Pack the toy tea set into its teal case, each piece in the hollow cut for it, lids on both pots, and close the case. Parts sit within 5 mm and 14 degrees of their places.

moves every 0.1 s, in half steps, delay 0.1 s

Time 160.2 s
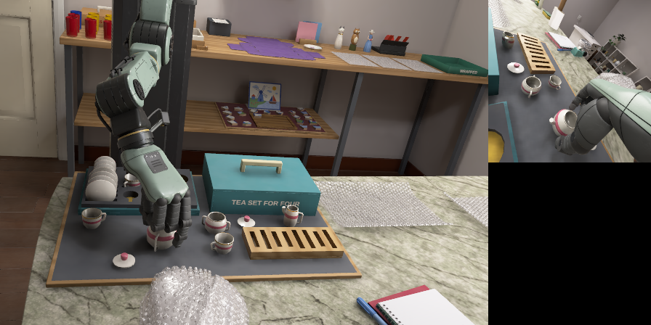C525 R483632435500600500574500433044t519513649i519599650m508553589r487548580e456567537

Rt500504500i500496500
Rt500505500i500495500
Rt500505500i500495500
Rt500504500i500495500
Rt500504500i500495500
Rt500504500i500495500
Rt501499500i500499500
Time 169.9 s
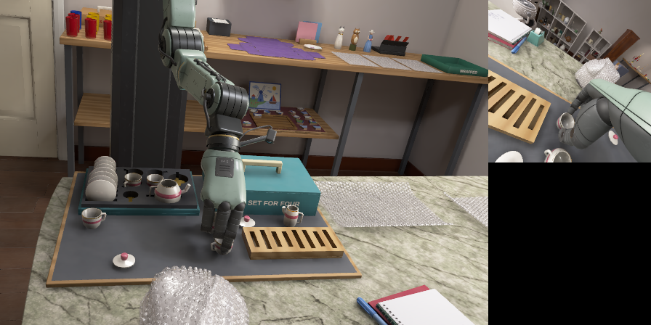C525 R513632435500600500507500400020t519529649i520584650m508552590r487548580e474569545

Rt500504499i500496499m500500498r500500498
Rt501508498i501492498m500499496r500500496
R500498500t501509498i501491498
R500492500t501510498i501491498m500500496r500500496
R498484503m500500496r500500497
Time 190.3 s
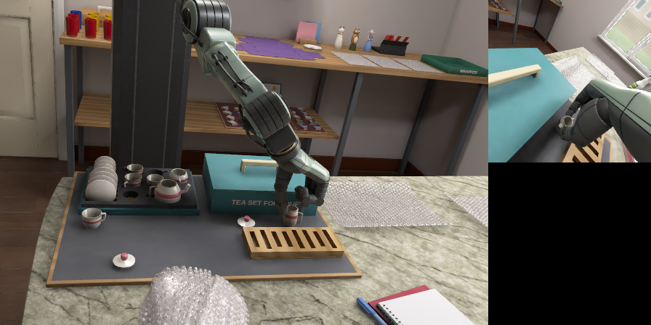C525 R550630467500600500590500544012t520533649i521575650m508553589r487548579e489547523

R500494500i501491498m500500496r500500496
R500486500m500500496r500500497
R496474500500502500500m500500496r500500497
R488458500500504500500t500508498m500500496r500500497
R478452502500508500500
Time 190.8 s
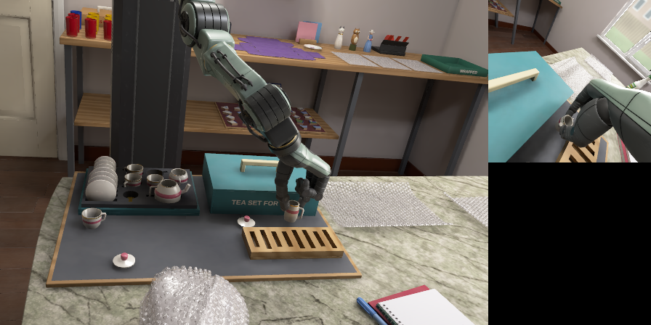C525 R550625467500600500590500543010t520535648i521575650m508552582r487548573e488549524

R465452501502512501500m500500496r500501497
R455452502502516501500
R444454501500522500500i502490497m500500497r500501497
R431456500500526500500m500501497r500501498
R421460501503530499500
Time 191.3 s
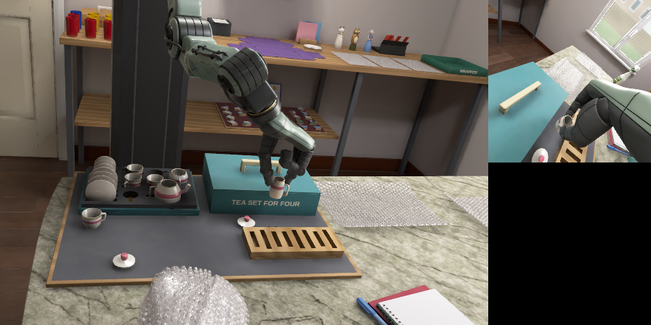C525 R538612467500600499596500528010t520534648i521575650m508553578r487550569e479560533

R412470501503532499500m500501499r500502499
R406482499502534501500
R406492499502536501500
R406500499502536501500
R408502500501534503500
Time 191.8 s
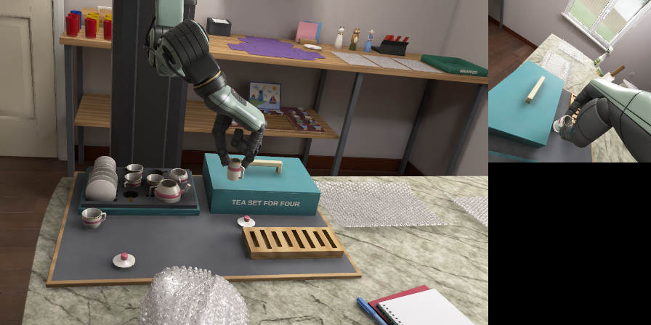C525 R510606467501600500600499492011t520534648i522574650m508554576r487552568e463571546

R407502502501534503500
R407500502500536500500
R408506500500536500500
R406516499501534503500
R406528499501534503500
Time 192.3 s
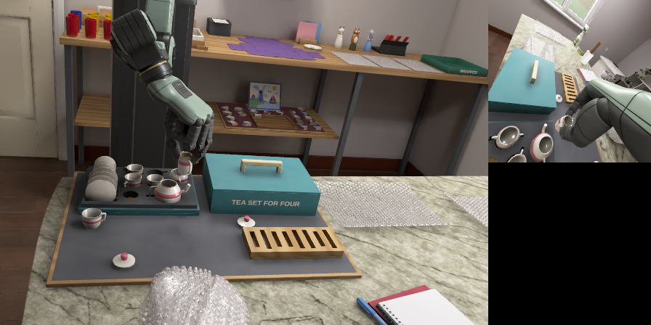C525 R486607468501600500593499462011t520534648i522574650m508554576r487552568e456576555

R410540500501534503500
R417550501501532503500
R428552501499526502500
R447546500499520502500
R470534499499512502500
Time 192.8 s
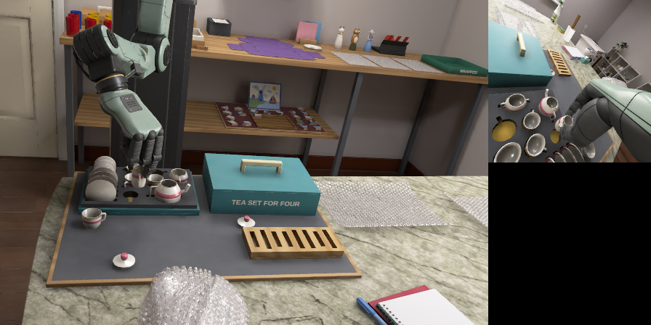C525 R463620468500600500577500436011t520534648i522574650m508554576r487552568e450580566

R488520500t502509498
R497508501499502502500
hold
hold
R500500500500496500500
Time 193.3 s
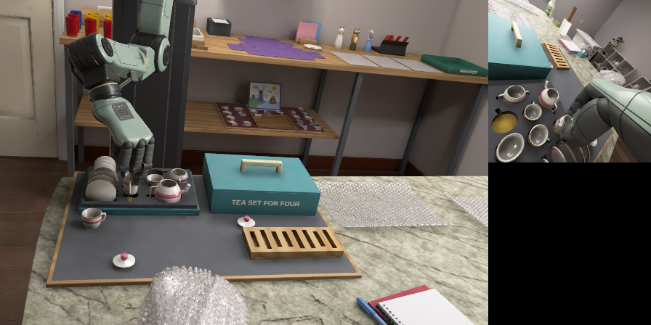C525 R461622468500600500575500434011t521534648i522574650m508554576r487552568e450580567

R501502498500492500500
R501504498500492500500
R501506498500494500500
R501510498
R500514500
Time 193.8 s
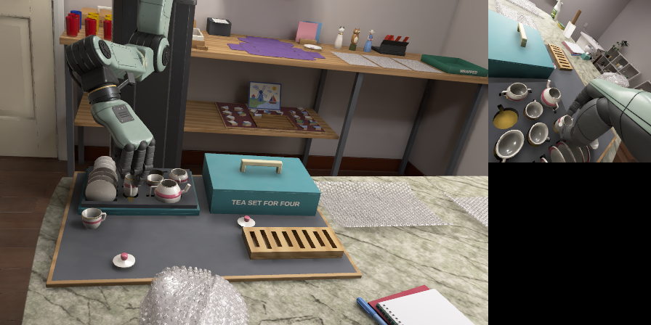C525 R461624467500600500579500438011t521534648i522574650m508554576r487552568e450579566

R500516500
R500516500t500509498
R500512500
R500508500
hold
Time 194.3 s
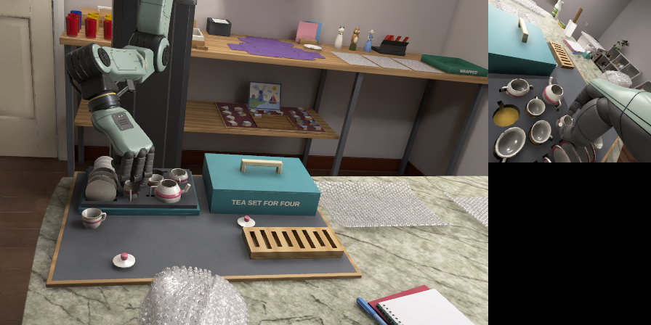C525 R461628467500600500579500438011t521534648i522574650m508554576r487552568e450580566

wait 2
Rt500505499i500496499
Rt501500500i500499500
Rt500499500i500501500
hold
Rt500499500i500501500
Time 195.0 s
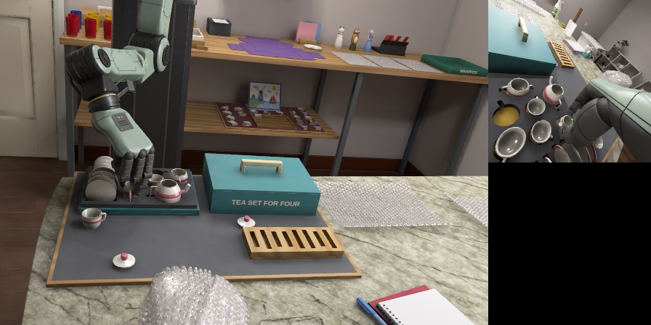C525 R461628467500600500579500438013t521533648i521576650m508554576r487552568e450580566

Rt500499500i500501500
Rt500496500i500504500
Rt500497500i500503500
Rt499498500i499504500m500499505r500498504
Rt499501500i499503500m500498508r500499506
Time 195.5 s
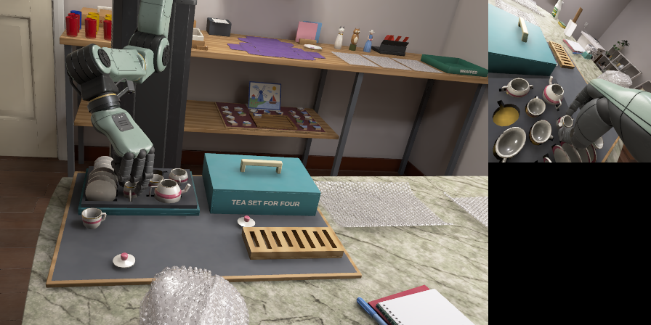C525 R461628467500600500579500438018t521529648i521579650m508554576r487552568e450580566

R502496501m500498509r500499506
R502486501m500500506r500499507
R498474496m500501505
R493460489m500500503r500499504
R484454472m500500503r500499502
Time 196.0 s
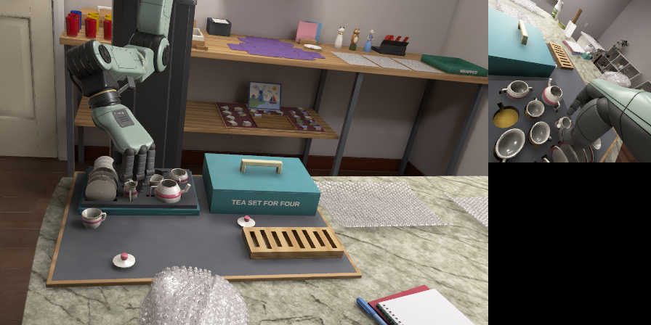C525 R461624467500600500579500438018t520530648i520582650m508552587r487549578e449579565

R473456450
R462468433
R455484421503498499500
R457504425
R466524442
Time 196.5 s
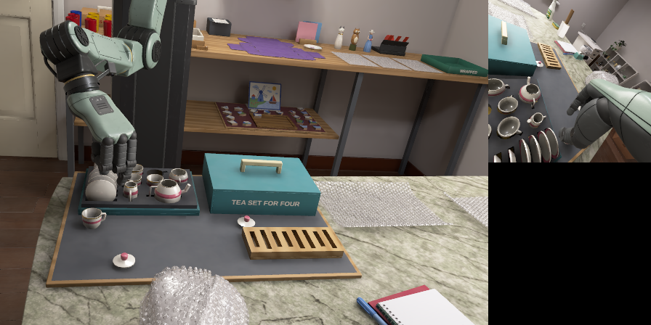C525 R452615450500600501579500439018t520530648i520582650m508552589r487548579e443571545

R478538462
R489544482
R498540496
R502530501
R502520501497500501500
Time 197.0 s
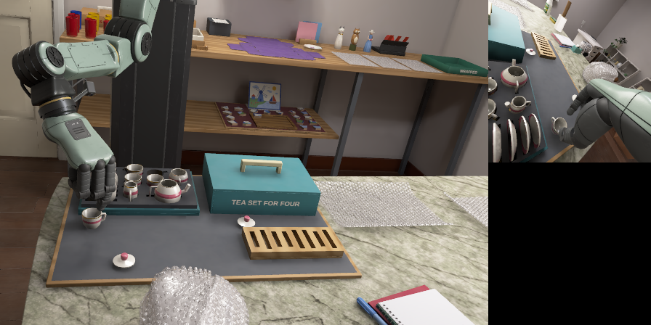C525 R447625443500600501579501439018t520530648i520582650m508552589r487548579e441568540

hold
hold
hold
hold
Rt499498500i499502500
R500502500t500495500i499505500
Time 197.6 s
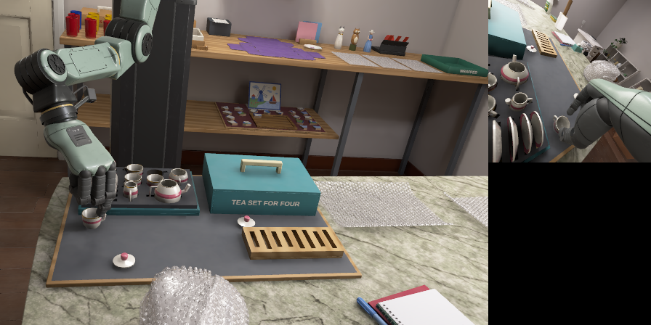C525 R447627443500600500579500439018t520530648i520583650m508552589r487548579e441568541

R500506500t500493500i499506500
R500510500
R500512500
R500514500
R500514500
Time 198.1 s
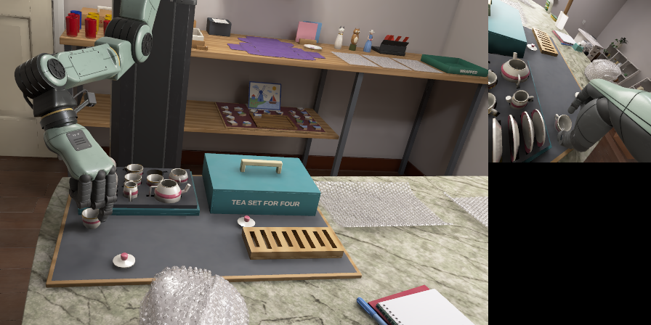C525 R447630443500600500579500439028t520523648i519589650m508552589r487548579e441568541

R500510500
R500504500
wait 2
Rt500504500i501495499
Rt500505500i501494500
Rt500505500i500495500
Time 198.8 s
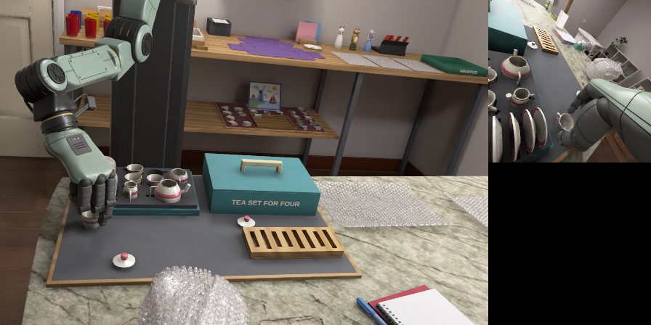C525 R447631443500600500579500439027t520524648i520587650m508552589r487548579e441568540

Rt500504500i500496500
Rt500503500i500495500
Rt500501500i500497500
Rt500504499i501494499m500500498r500500499
Rt500508498i501491497m500499496r500500496
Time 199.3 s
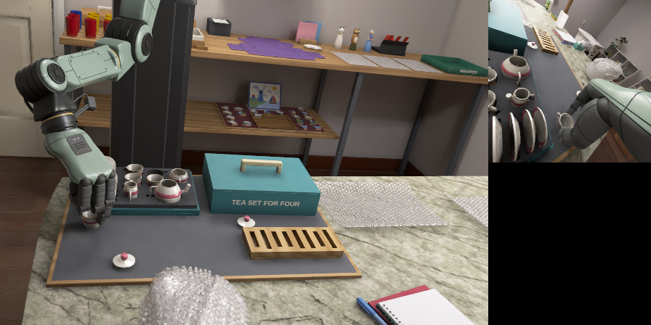C525 R447631443500600500579500439020t520528649i520582651m508552589r487548579e441568541

R500498500t500509498i501490497
R500490500t500511498i501490498m500500496r500500496
R502478501t501511498m500500496r500500497
R501464503m500500496r500500497
R502454508m500500496r500501497
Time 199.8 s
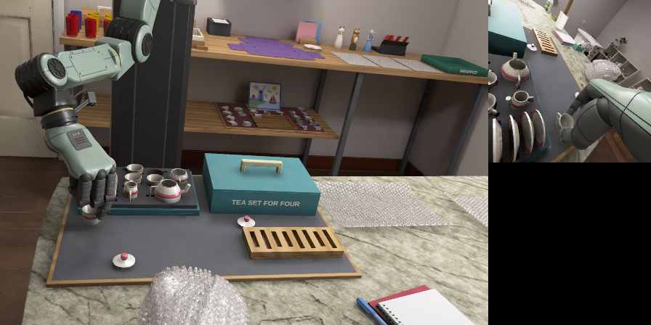C525 R447628443500600500579500439018t519529648i520581650m508552583r487548574e441568541

R507446516
R514442531m500500496r500501497
R521442551
R529448567m500501498r500501497
R532456578
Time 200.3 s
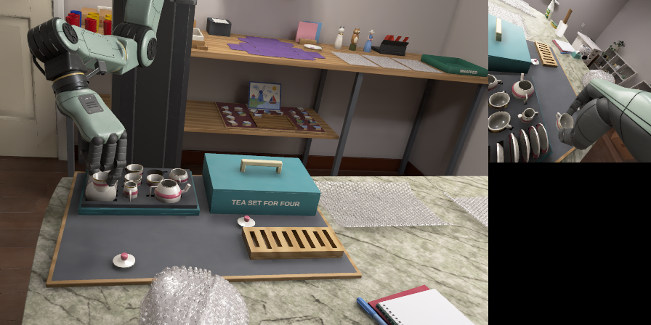C525 R452611454500600499579500439019t520529648i520581650m508552577r487550569e445574551

R533470583m500502499r499502499
R535488584
R536510583
R536528583
R534542582
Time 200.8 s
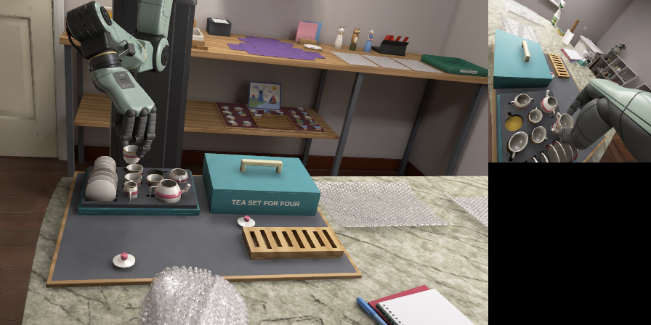C525 R461609475500600499579500439019t520529648i520581650m508554576r486552568e449580567

R532548578
R528548569
R522546554
R514538536
R508526518
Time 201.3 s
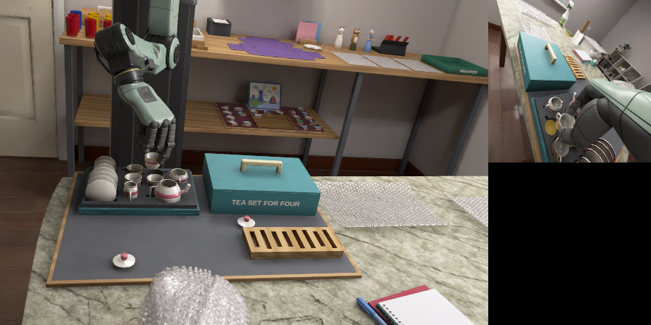C525 R468621494500600500579500439019t520529648i520581650m508554576r486552568e454583590

R505514507
hold
R499500502
hold
hold
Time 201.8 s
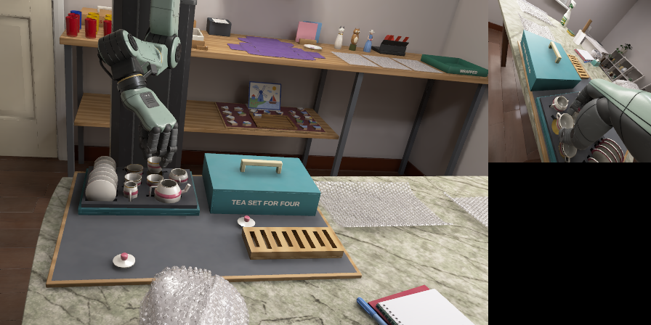C525 R469624495500600500579500439019t520529648i520581650m508554576r486552568e455583593

R501504498501500503500
R501508498502500504500
R501512498502500504500
R500514500
R499516502
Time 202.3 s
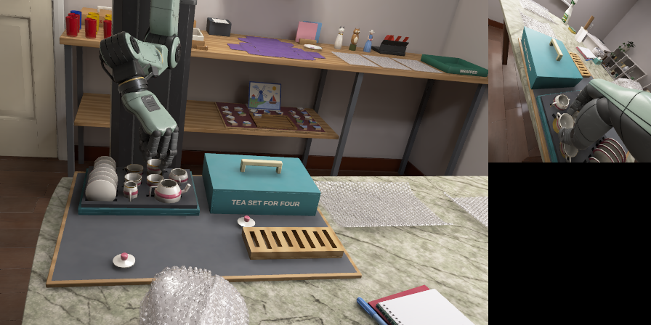C525 R469626495498600502579503439019t520529648i520581650m508554576r486552568e455583593

R499516502
R500512500
R501508498
hold
R500500500
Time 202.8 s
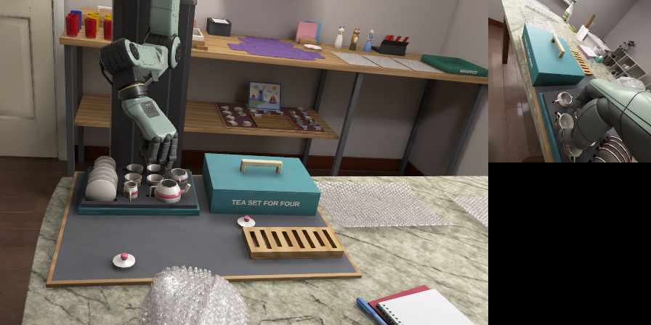C525 R469629495498600502579503439019t520529648i520581650m508554576r486552568e455583593

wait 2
Rt501505499i501495499
Rt499500500i500499500
Rt500499500i500501500
hold
Rt500499500i500501500
Ri500501500
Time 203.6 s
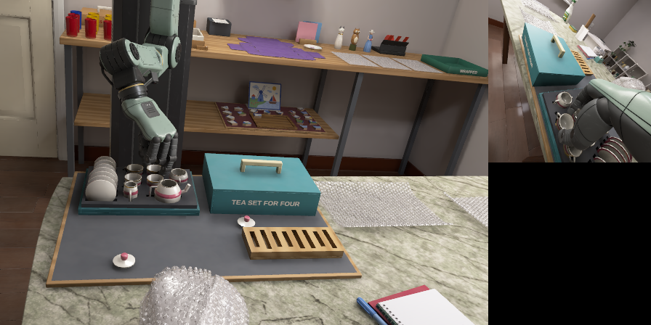C525 R469629495498600502579503439022t519527649i520582650m508554576r486552568e455583593

Rt500496500i499504500
hold
Rt500498500i500504500m500499504r500498504
Rt500501500m500500507r501497507
R500496500t500501500m500500507r501497508
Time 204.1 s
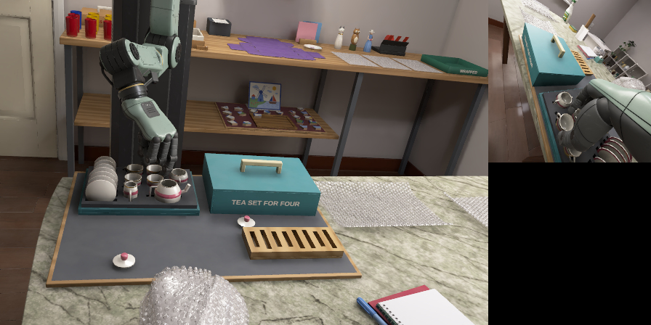C525 R469629495498600502579503439028t519523649i520587650m508553579r486550570e455583593

R502490501m499500507r500499506
R507478495500498500500m499499506r500500505
R519464488500494500500m500500503
R533454478500490500500m500500502
R549448470501488498500m500500502
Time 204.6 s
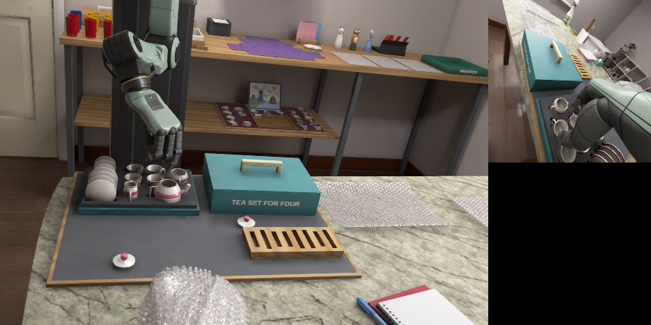C525 R472623493497600501581503442027t519524649i520588650m508553588r487549579e454583591

R556448467501488498500
R553450468500488500500
R542458475499490497500
R525472484499494497500
R509484492
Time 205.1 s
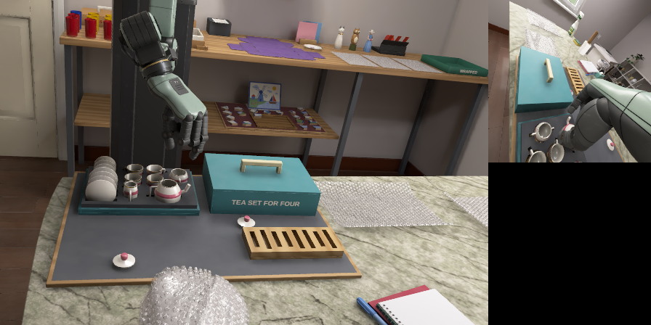C525 R486610485498600501587502451027t519524649i520588650m508552589r487549579e455582576

R504494498500498500500
R500498500
hold
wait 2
Rt500499500i500502500m500500501
Rt500491502i501510502m499501511
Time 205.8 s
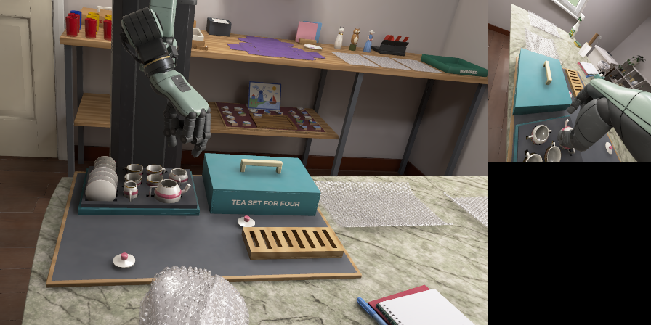C525 R486609485498600501587502451027t519524649i520588650m508552589r487549579e455582575

Rt500478502i502522502m498516540
Rt500471500i506529500m498551556
Rt500473497i509524497m499567544
Ri508515497m502555518
Rm503528502
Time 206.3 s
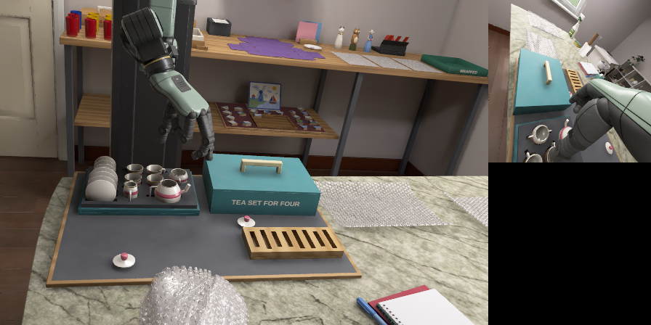C525 R486609485498600501587502451111t519490648i529623650m506616651r487549579e455582575

hold
hold
R504500498t500507501i500496501m500496500
R511500493500498500500t500511501i500493501m500492500
R528500484501492498500t500513501i500491501m500489500
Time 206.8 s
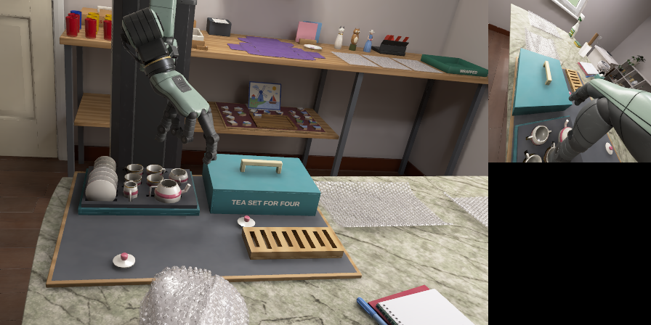C525 R487609485498600501587502452112t519492648i530623650m508623650r487549579e455582575

R546500471501488498500t500511500i500491500m500489500
R565500459498484499500t500510500i500490500m500489500
R578502452498482499500t500510500i500490500m500489500
R584504449499480497500t500511500i500490500m500489500
R584510449499480497500t500511500i500490500m500489500
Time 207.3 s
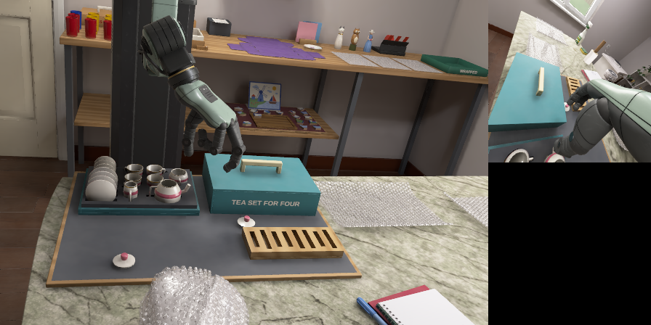C525 R503609474498600501593502465077t519510649i530607650m508605650r487549579e459578562

R582524450499480497500t500509500i500490500m500490500
R575538453499482497500t500509500i501490500m500490500
R560550463498486499500t500508500i501490500m500489500
R543558474497490498500t500509500i500489500m500489500
R522556485497494498500t500509500i500489500m500489500
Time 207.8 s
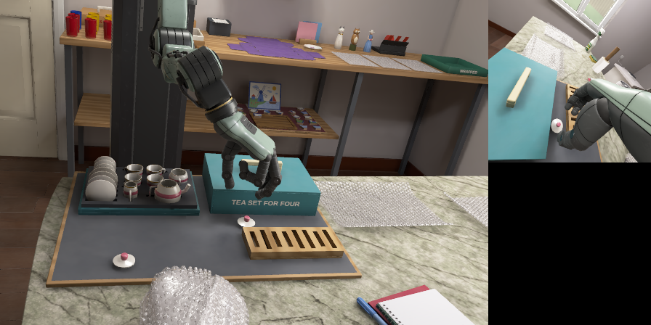C525 R523619462499600501598502481046t519524649i531590650m508588650r487549579e468570545

R507550495t500508500i500493500m500495500
R500538500t500504500i500494500m500496500
R499524502t500501499i500497499
R500512500t500504499i499495499m500496499r500500499
Rt500501500i500499500m500500499r500500501
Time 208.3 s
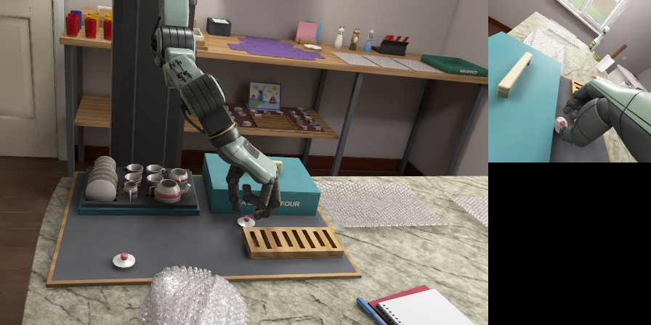C525 R525630461499600500598501483027t519532649i531579650m508579650r487549579e470569543

Rm500501500
Rr500500501
hold
R498504499
R498508499
R500514500501500498500
R500516500
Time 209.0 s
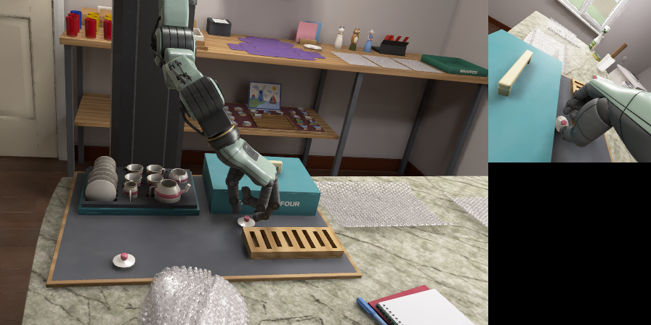C525 R525631461500600500598500482026t519533649i531578650m508579650r487549580e469569543

R500514500
R500510500
hold
hold
hold
